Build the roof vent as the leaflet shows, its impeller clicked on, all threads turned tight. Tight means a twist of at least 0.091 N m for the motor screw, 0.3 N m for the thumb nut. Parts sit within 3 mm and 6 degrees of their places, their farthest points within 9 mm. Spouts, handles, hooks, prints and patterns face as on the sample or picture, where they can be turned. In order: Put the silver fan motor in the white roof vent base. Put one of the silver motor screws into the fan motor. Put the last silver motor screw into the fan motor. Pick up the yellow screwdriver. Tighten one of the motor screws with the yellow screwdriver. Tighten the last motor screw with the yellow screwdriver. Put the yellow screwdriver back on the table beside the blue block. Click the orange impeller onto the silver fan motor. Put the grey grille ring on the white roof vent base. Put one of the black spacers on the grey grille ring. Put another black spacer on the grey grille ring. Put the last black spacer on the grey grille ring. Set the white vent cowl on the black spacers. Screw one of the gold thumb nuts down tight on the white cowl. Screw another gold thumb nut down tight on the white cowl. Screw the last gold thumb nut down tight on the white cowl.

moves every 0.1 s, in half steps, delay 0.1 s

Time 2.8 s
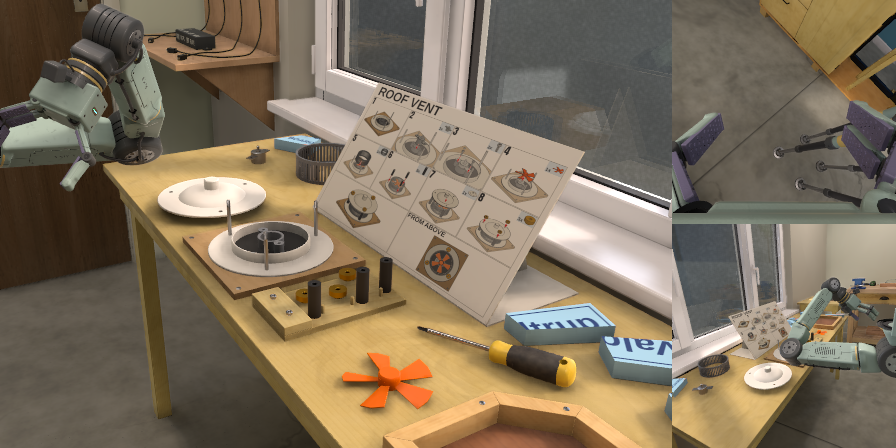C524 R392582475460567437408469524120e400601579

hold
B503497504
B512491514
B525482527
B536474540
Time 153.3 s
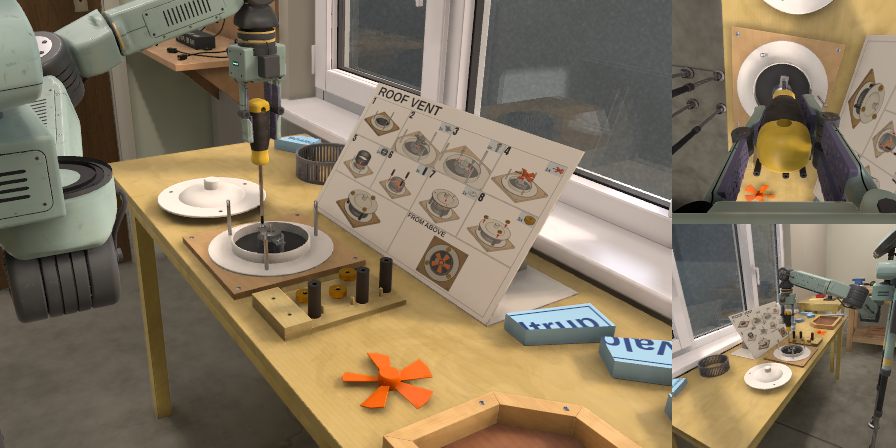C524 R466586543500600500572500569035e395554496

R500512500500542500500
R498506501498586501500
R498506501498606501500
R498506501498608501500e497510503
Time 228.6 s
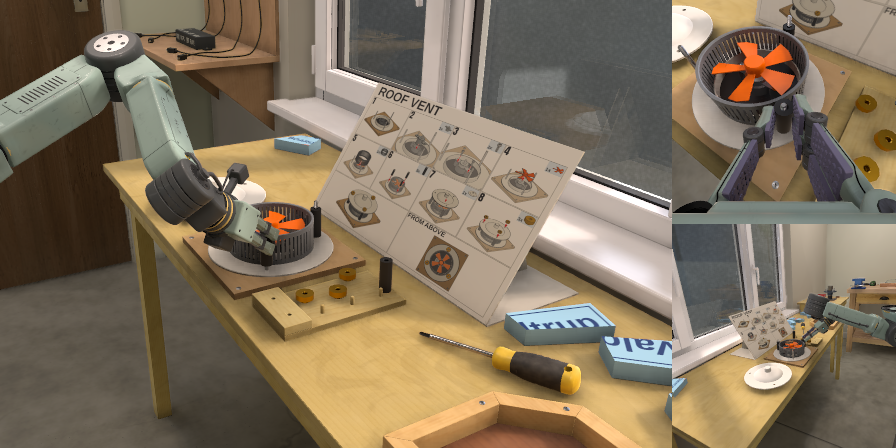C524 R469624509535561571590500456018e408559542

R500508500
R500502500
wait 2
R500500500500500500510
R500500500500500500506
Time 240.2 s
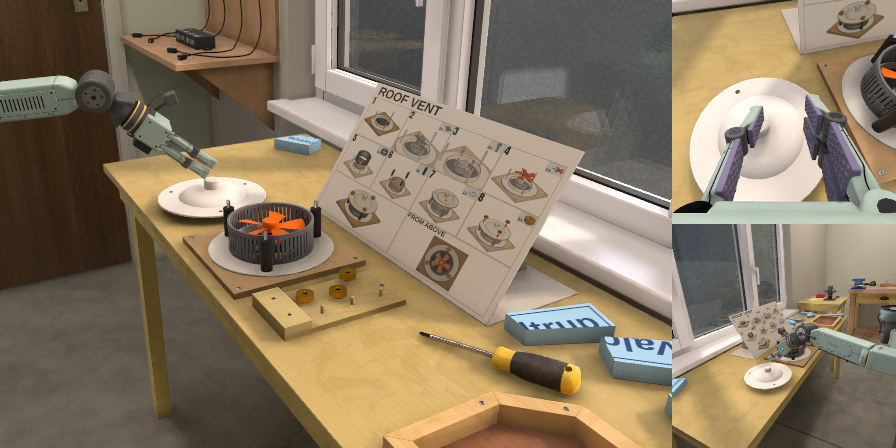C524 R430616588574562525532500405045e299585546

R491516530501484496500
R496510514
hold
hold
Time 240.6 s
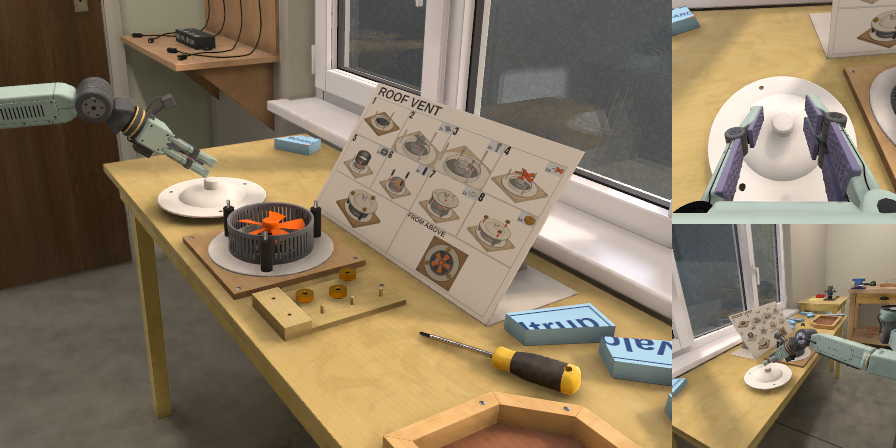C524 R429618594573560532541499409045e298586545

R500500500
R500502500
R504512501
R508522504
R510530505
R510532505
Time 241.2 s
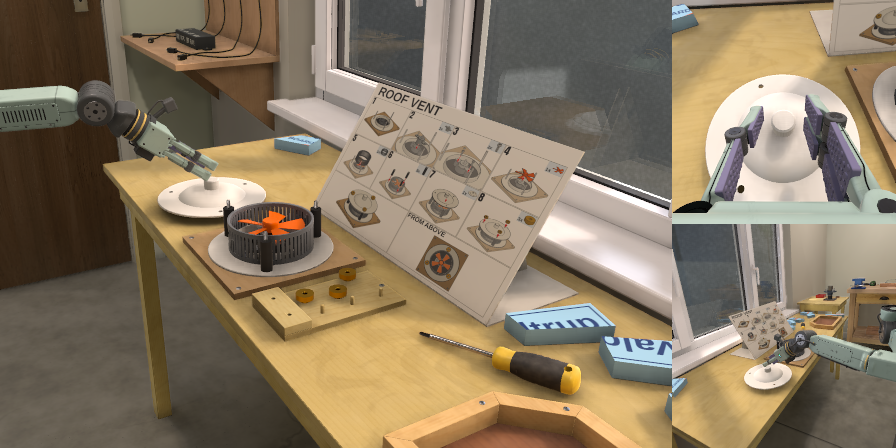C524 R429621594573560532541499409045e299588546

R509526501
R507516502
hold
hold
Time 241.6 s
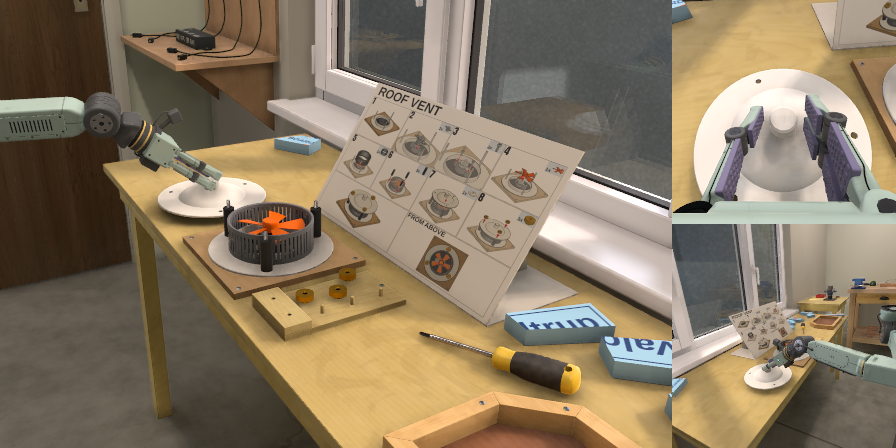C524 R431626595573560532541499409045e300591547

hold
R500500500502500499471
hold
hold
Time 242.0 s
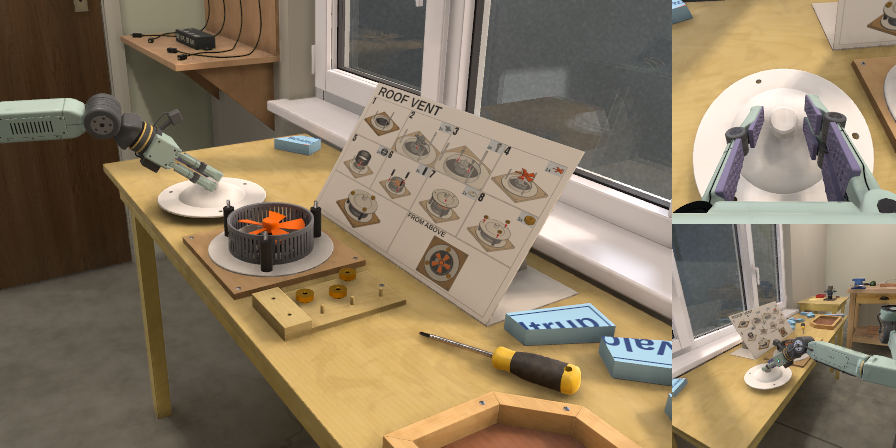C524 R431626595573560533541500409044e300591547

hold
hold
hold
hold
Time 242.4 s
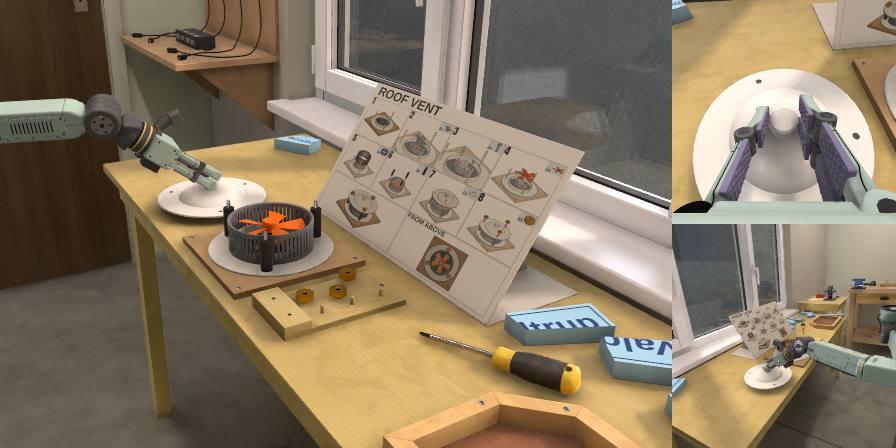C524 R431626595573560533541500409031e300591547

hold
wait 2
R500484500
R499466498
R505444490
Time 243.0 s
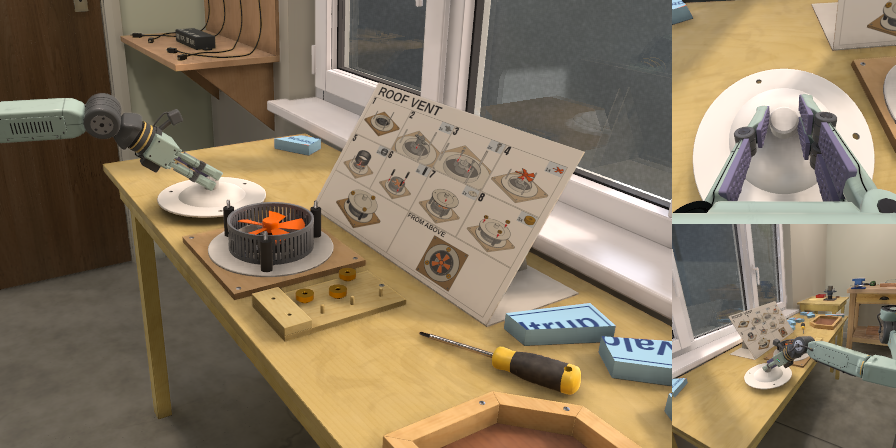C524 R431625595573560533541500409031e300591547

R514428479500504500500
R528426457499508503500
R541434438499510503500
R549452425500512500500
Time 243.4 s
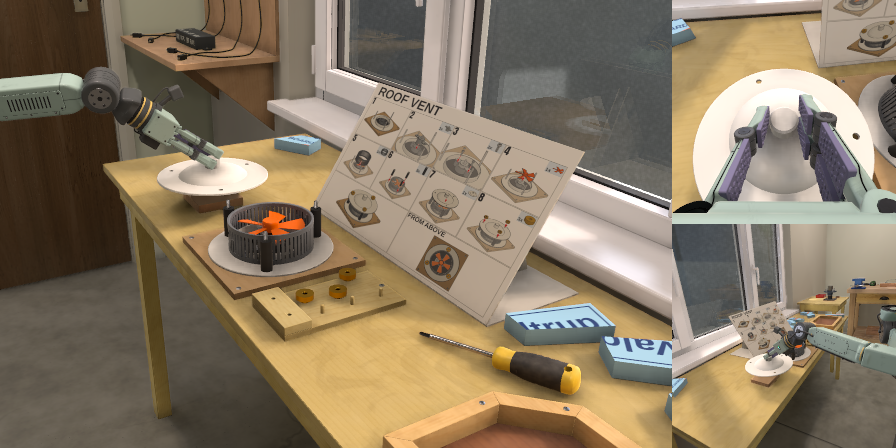C524 R434611590574561530538500408031e302582548

R554470420500514500500
R556480414500516500500
R556488413500516500500
R557494410499516498500
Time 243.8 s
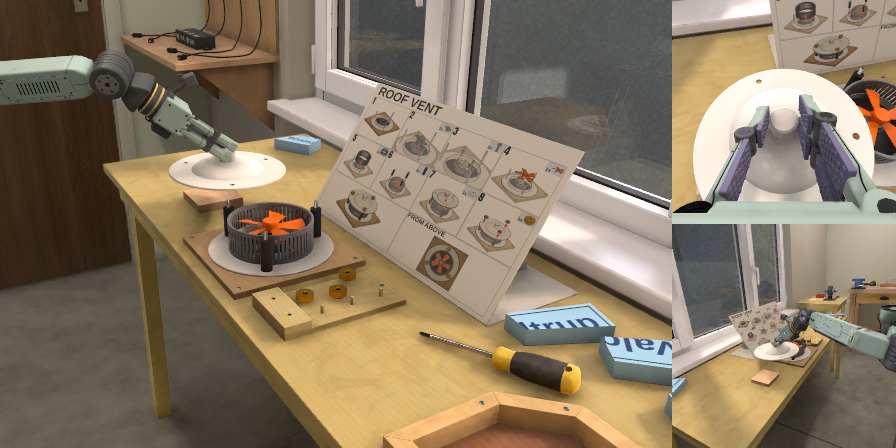C524 R446603573576561523529500404031e310576552

R556496414499514498500
R558498412500514500500
R556502413500514500500e562482522
R553506416499514498500e561490520
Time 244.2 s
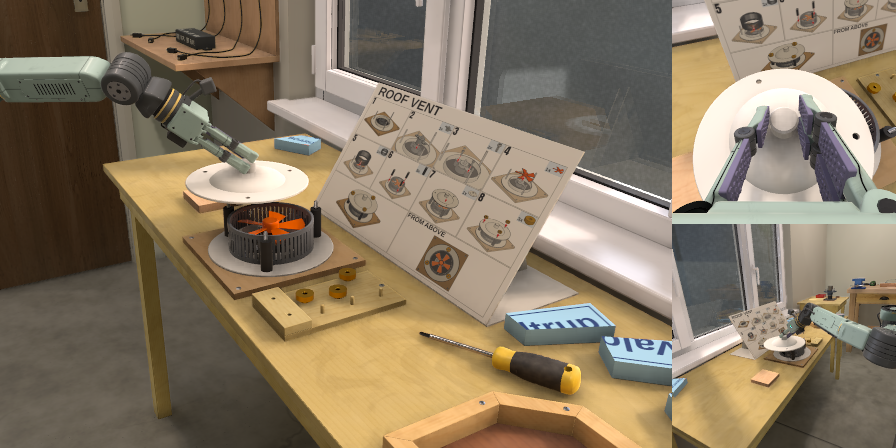C524 R458602553578561515518500402031e321573557

R547510426499514498500e554496518
R533516447499510498500
R517520474
R505514490499502498500
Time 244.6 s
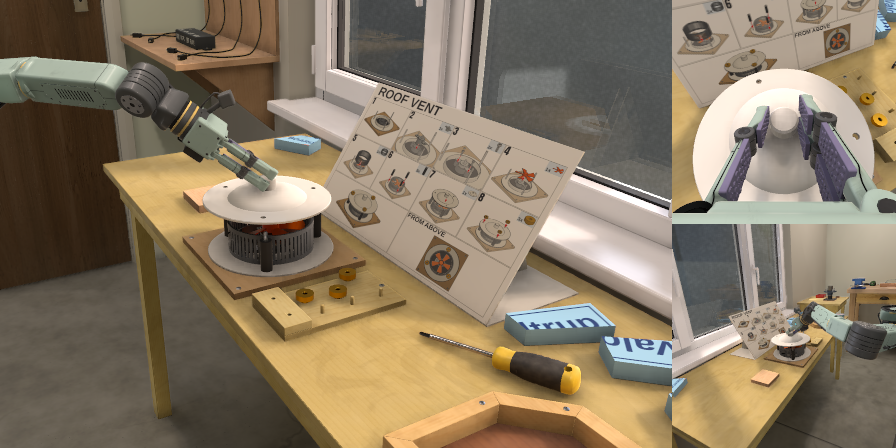C524 R467604539579561508510500400031e333571561

hold
hold
hold
R499504503
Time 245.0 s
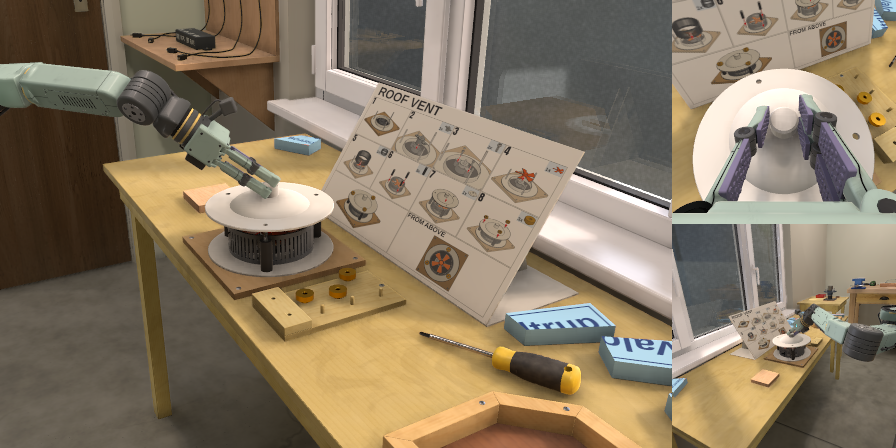C524 R469607536580560507508500400031e334573561

R499508503
R498512501
R500512500
R500516500
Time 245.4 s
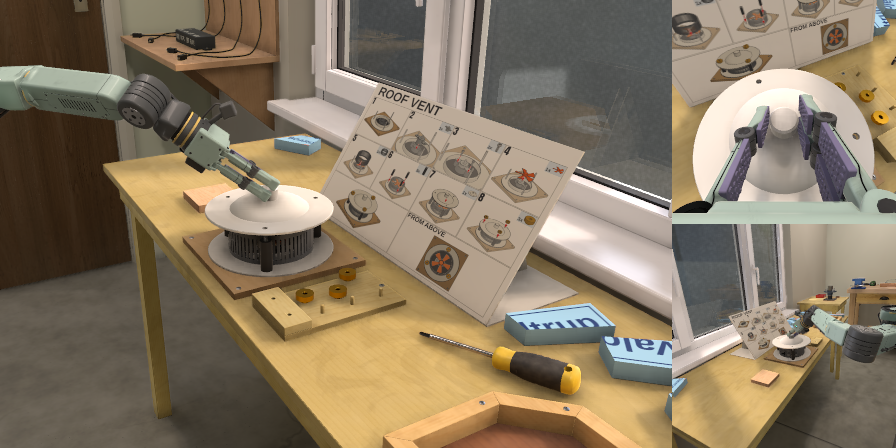C524 R468608537580560507509500400031e334574561

R500518500
R499518498
R500514500
hold
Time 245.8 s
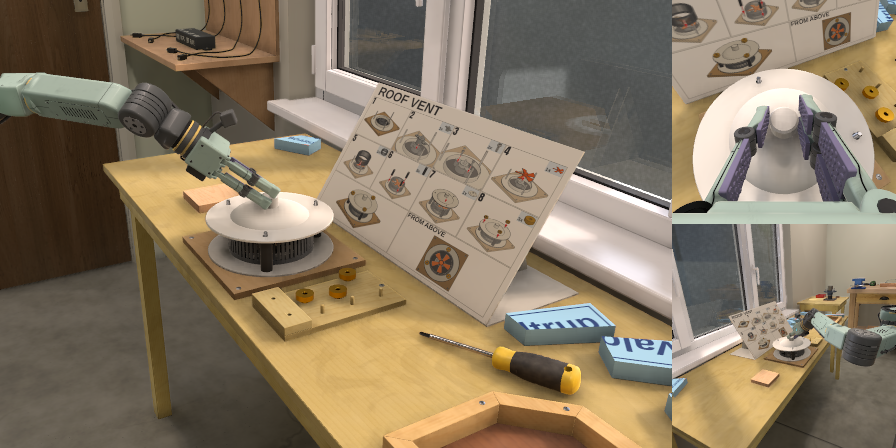C524 R468612537580560507509500400031e334577562

hold
hold
R500502500501500502512
hold
R500500500500500500500
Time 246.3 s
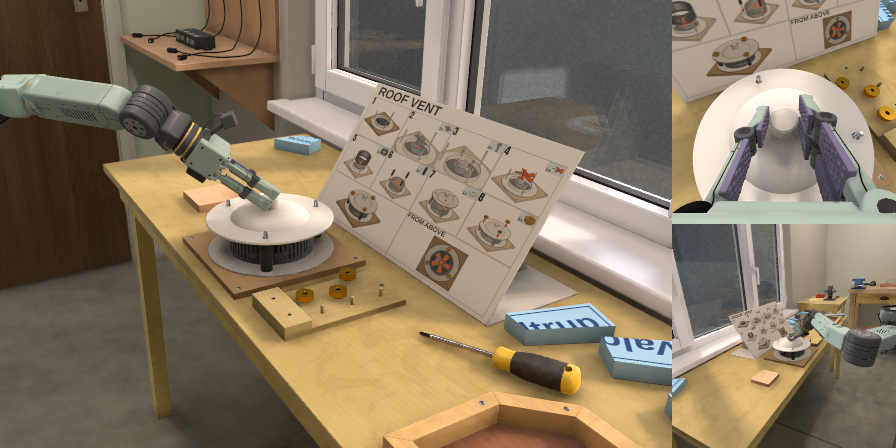C524 R468613537580560507509500400033e334577562

hold
hold
hold
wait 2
R493484498
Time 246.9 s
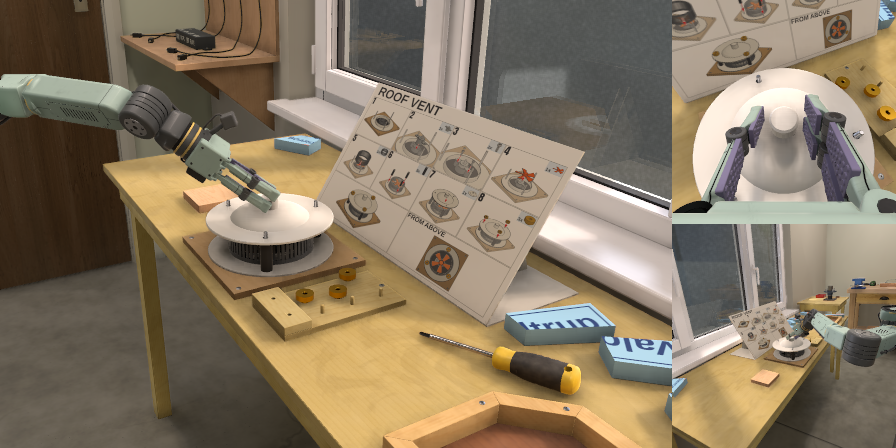C524 R468613537580560507509500400043e334577562

R488466495499500503500
R494456483494496508500
R508458468491492518500
R523478448486490528500e580424495
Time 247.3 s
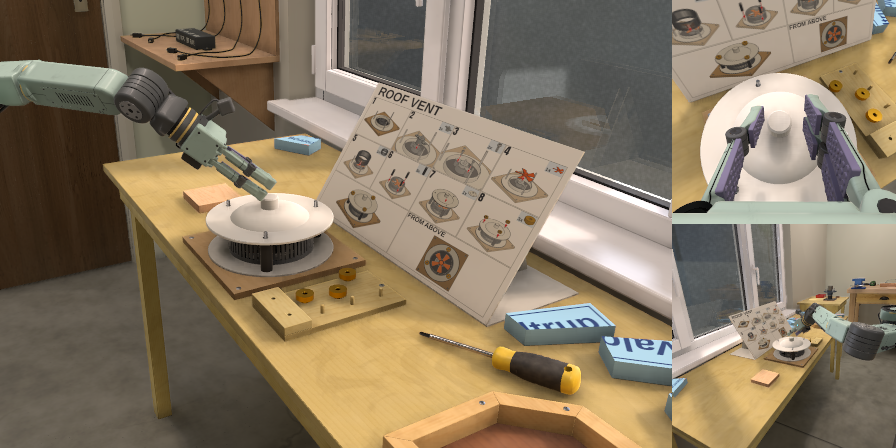C524 R467606534577564507511498401043e334572561

R532500435482486535500e608430495
R533516433483484537500e621468499
R533524433483482537500e629490496
R533528433485482537500e632508491
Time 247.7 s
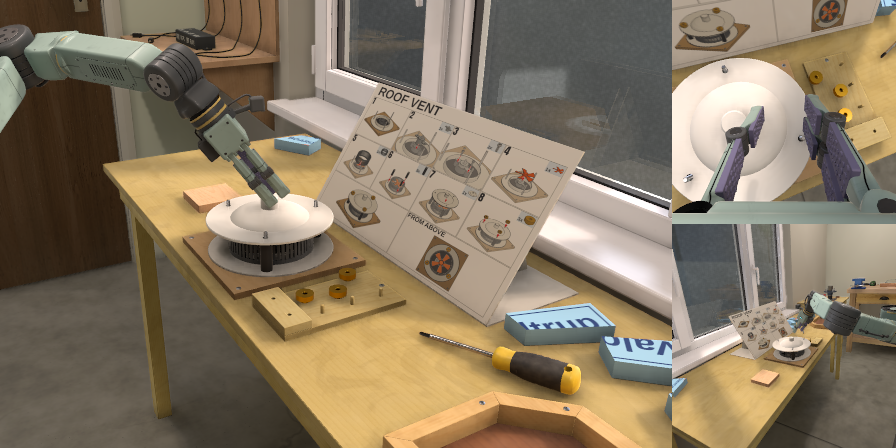C524 R474606520557582505523490403043e355560560

R533528433486482536500e628508480
R532532431489480537500e626496466
R533532433491478537500
R532534431491478539500
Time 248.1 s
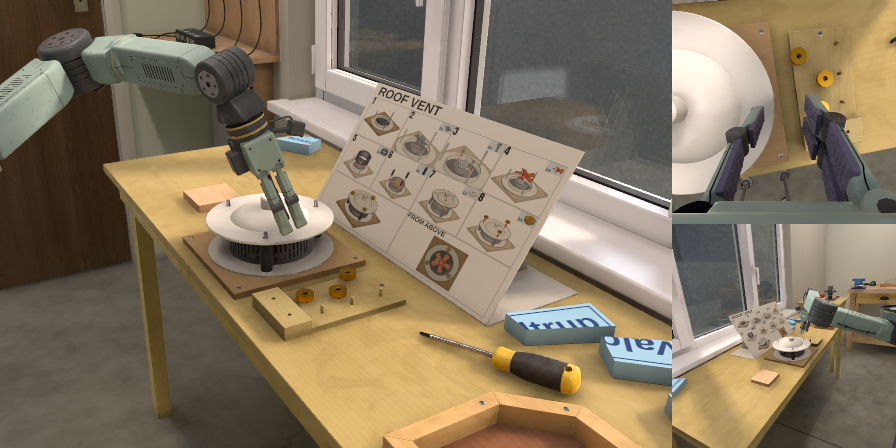C524 R481613506531595503540489409043e383560556

R531542433493480538500
R527552441493482532500
R523558453495484525500
R515552470499490515500
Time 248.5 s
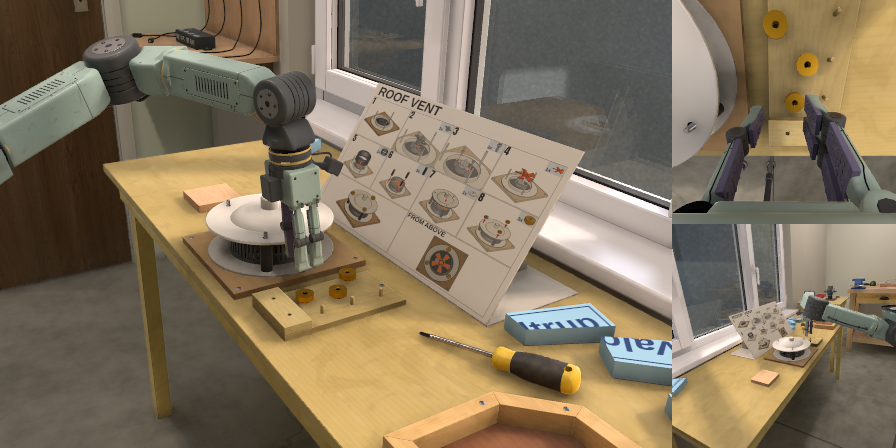C524 R487623492505600500555497416043e407561544

R506540487500496506500
R501522497
hold
hold
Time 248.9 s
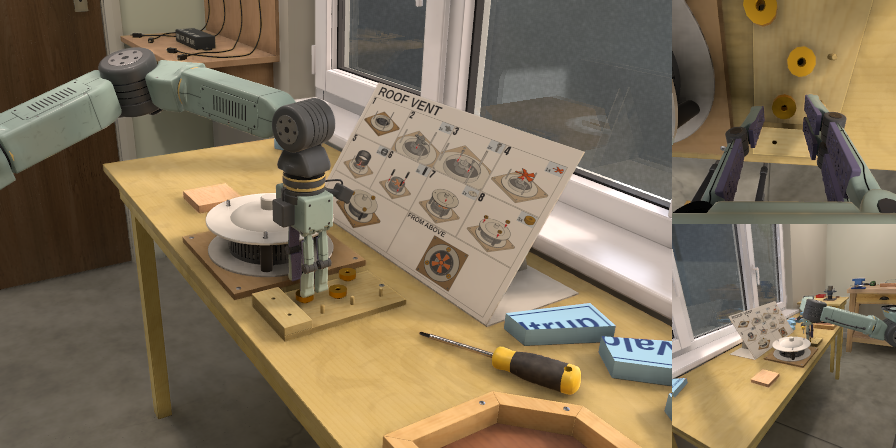C524 R488630489500600500558500418043e414565540

hold
R500512500500500500496
R500526500
R500528500
R502520499
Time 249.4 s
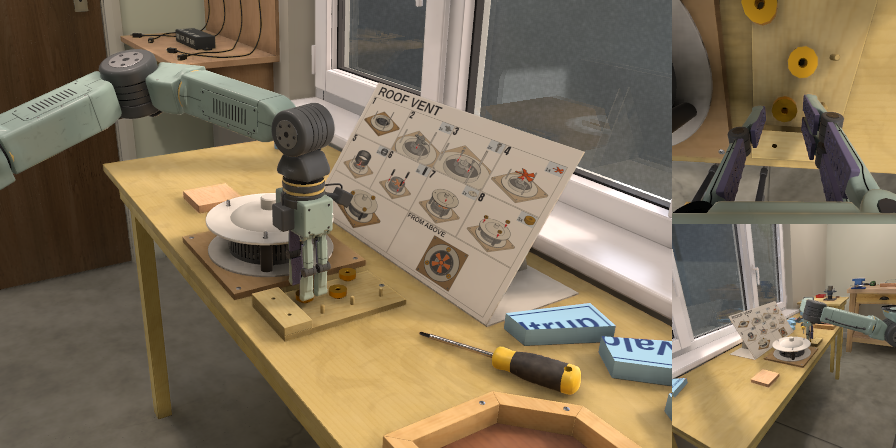C524 R488632489500600500557500418040e414566540

hold
R500502500
hold
hold
R500500500500500500477
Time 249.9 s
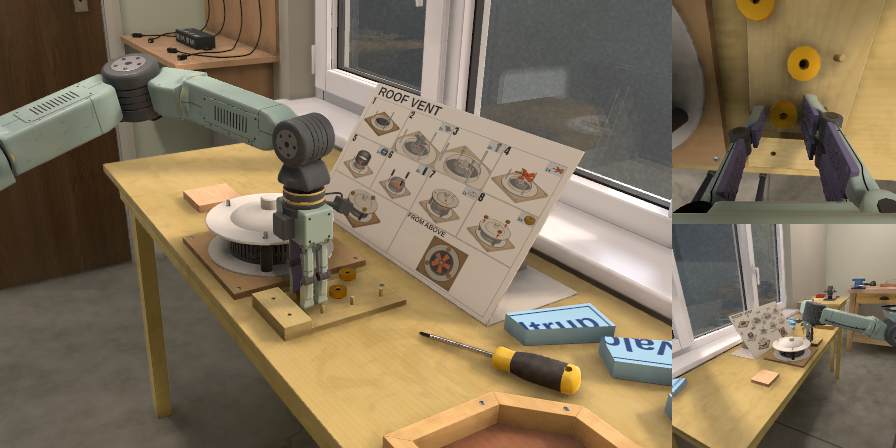C524 R488635489500600500557500418039e414568540

hold
hold
hold
hold
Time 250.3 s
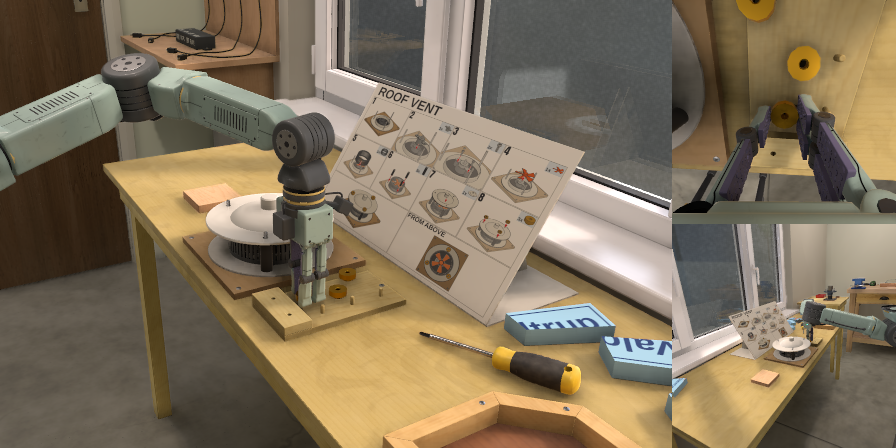C524 R488635489500600500557500418029e414568540

hold
hold
hold
R500486500
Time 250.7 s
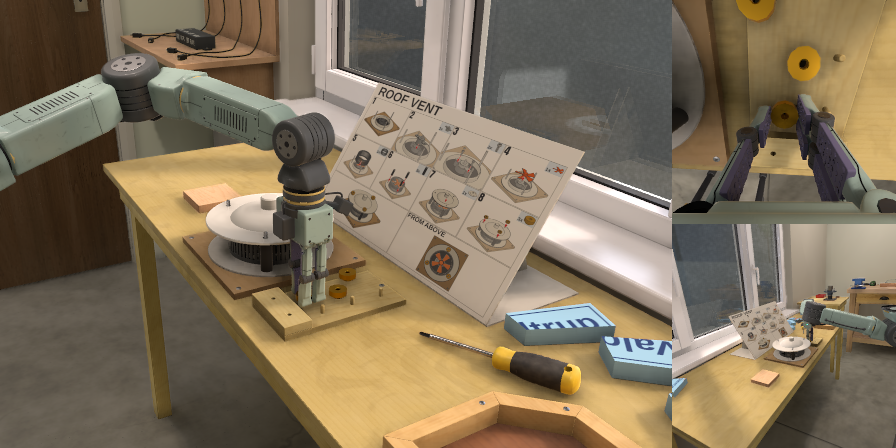C524 R488635489500600500557500418028e414568540

R499468503500496500500
R492450513500476500500
R482440523500452500500
R473442534500428500500e463468516
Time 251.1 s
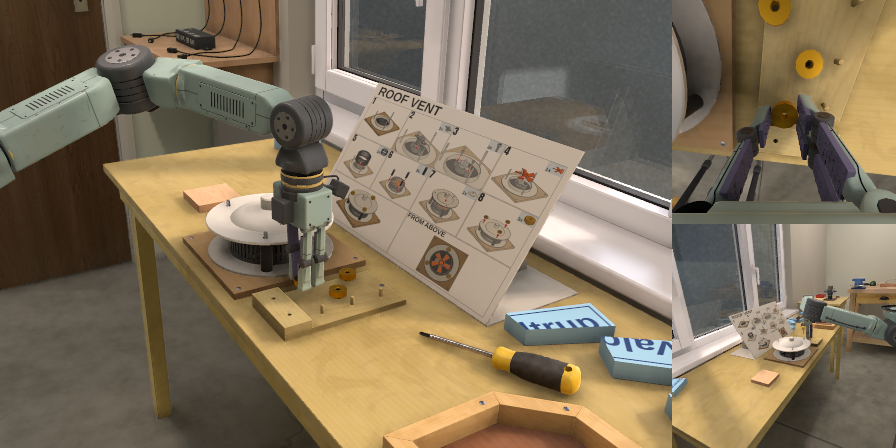C524 R488629490500600500564500423028e412564540

R467448542500410500500e458486526
R466458545498406501500e458492526
R466462545499404503500e460498526
R466466545501404502500e459490522
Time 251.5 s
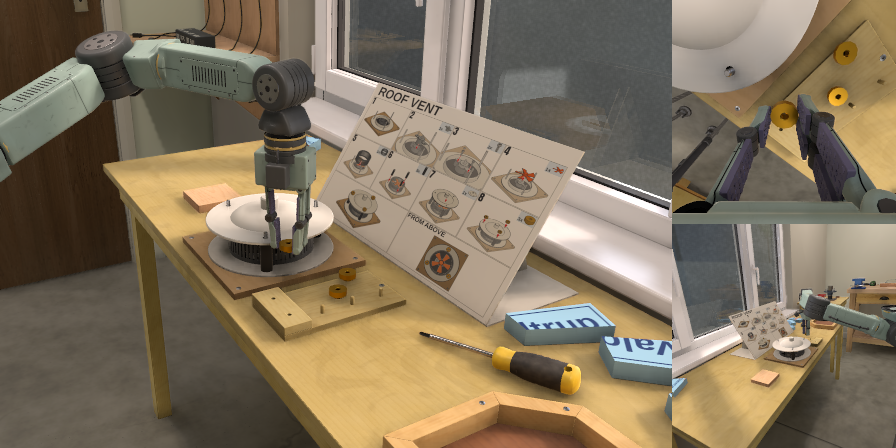C524 R481618499501600500597499474028e403559545

R467470547501402502500
R465478547500402500500
R467488542500410500500e454482515
R480506528500440500500e476516518
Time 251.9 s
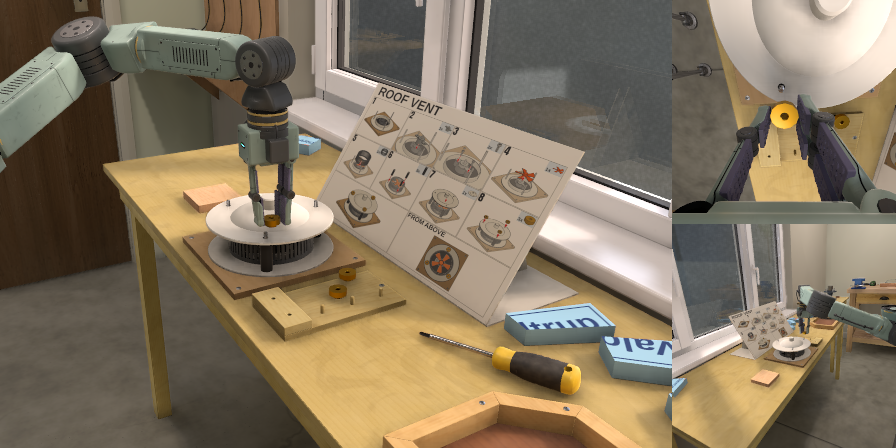C524 R473611510501600500585499552028e393554549

R490522514501468502500e494526514
R497518503501488502500e499512504
hold
hold
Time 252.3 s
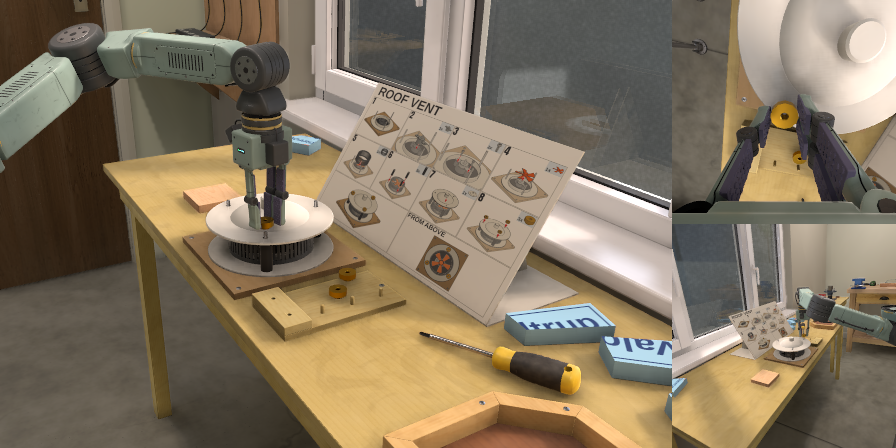C524 R471614513500600500571500570028e390557552

hold
R503504501
R503508501
R500512500
